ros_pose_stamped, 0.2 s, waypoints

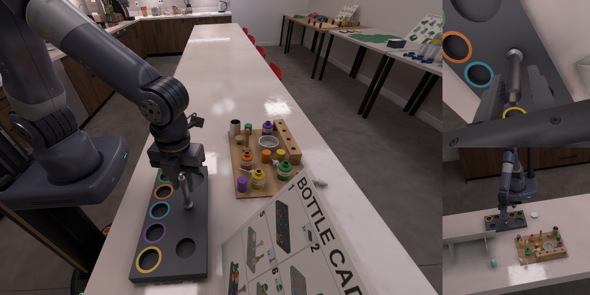R 438 -167 133, 0 0 -100, 96 -27 0, 30. Base. Camera 527 -490 508, 2 77 -63, 100 -6 -4
pose: {position: {x: 0.4378, y: -0.1669, z: 0.1327}, orientation: {x: 0.798, y: 0.602, z: -0.002, w: 0.000}}
gripper: {position: 0.0302}
base: {forward: 0.0000, left: 0.0000, turn_left: 0.000}

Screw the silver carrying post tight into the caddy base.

pose: {position: {x: 0.4378, y: -0.1670, z: 0.1327}, orientation: {x: 0.795, y: 0.607, z: -0.002, w: 0.000}}
base: {forward: 0.0000, left: 0.0001, turn_left: 0.000}
